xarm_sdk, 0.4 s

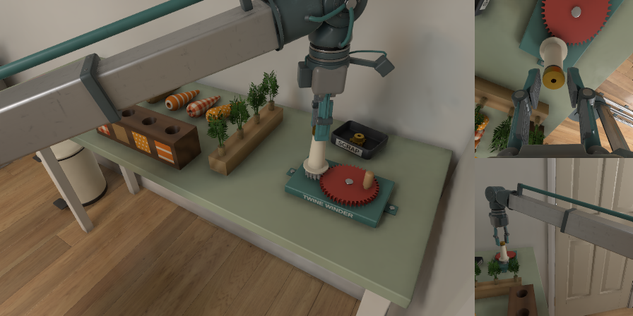R 710 -622 143, 0 0 -100, -86 -50 0, 34. Base. Camera 208 -781 492, 63 45 -63, 53 -84 -7
arm.set_servo_cartesian([710.0, -622.2, 143.4, 180.0, 0.0, -59.7])
arm.set_gripper_position(298)
base.move(0.0, 0.0, 0.0)

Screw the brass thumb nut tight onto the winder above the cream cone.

arm.set_servo_cartesian([709.9, -622.2, 143.4, 180.0, 0.0, -56.2])
arm.set_gripper_position(192)
base.move(-0.2, 0.0, 0.0)
